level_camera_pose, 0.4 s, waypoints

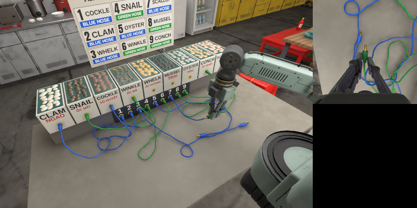R 210 511 500, -9 99 -5, -48 0 88, 14. Base. Camera 608, -4 67 75, 100 6 0
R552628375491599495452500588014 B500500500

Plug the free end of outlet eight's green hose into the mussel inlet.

R542622385488599501512500599000
